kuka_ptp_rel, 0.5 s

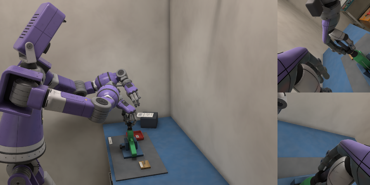R joints 77 3 -80 83 31 -110 110, 491 37 178, 1 1 -100, 75 -66 0, 24, tips 15 26 125, 24 65 125, 6 65 126, -10 40 66. L joints 59 31 -24 69 90 -80 -82, 565 166 235, 31 -29 -91, 1 95 -30, 18, tips 15 -30 125, 24 -63 125, 6 -63 125, -10 -40 66. Torso joints 525. Base. Camera 209 -1286 771, 24 93 -29, 96 -26 -4

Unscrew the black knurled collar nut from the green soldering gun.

R: PTP_REL {A1 4.32, A2 17.72, A3 -6.15, A4 15.94, A5 6.98, A6 35.64, A7 -40.74}
R: GRIP(4.5)
R: SET_thumb({thumb_x 0.9, thumb_y 23.4, thumb_z -7.9})
R: SET_index({index_x -1.8, index_y -10.2, index_z -3.5})
R: SET_middle({middle_x -0.7, middle_y -10.8, middle_z -5.8})
R: SET_ring({ring_x 0.0, ring_y 0.1, ring_z -4.3})
L: PTP_REL {A1 -0.02, A2 -0.02, A3 0.02, A4 -0.32, A5 0.07, A6 -0.04, A7 -0.25}
L: GRIP(17.9)
